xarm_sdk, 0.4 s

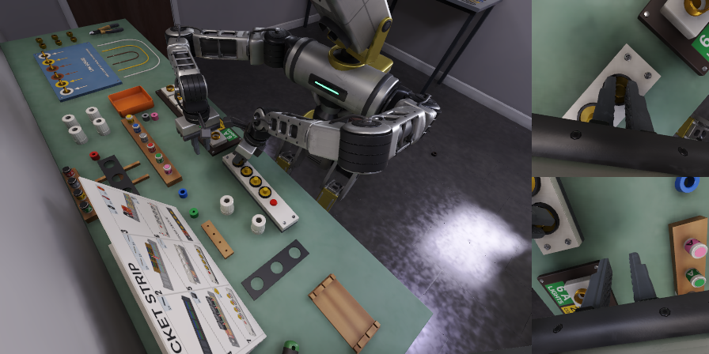R 379 -220 97, 0 0 -100, 97 -23 0, 22. L 304 -140 55, 12 -38 -92, -96 -29 -1, 13. Base. Camera 720 251 696, -51 -34 -79, -64 76 9
right.set_servo_cartesian([379.0, -220.0, 97.5, 180.0, 0.1, 76.7])
right.set_gripper_position(172)
left.set_servo_cartesian([304.2, -140.1, 55.3, -179.6, -23.6, -73.2])
left.set_gripper_position(98)
base.move(0.0, 0.0, 0.0)

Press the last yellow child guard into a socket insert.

right.set_servo_cartesian([380.2, -220.8, 97.0, 180.1, 0.0, 76.7])
left.set_servo_cartesian([303.4, -139.2, 49.2, -179.9, -22.3, -73.0])
left.set_gripper_position(3)
base.move(0.1, 0.0, 0.0)
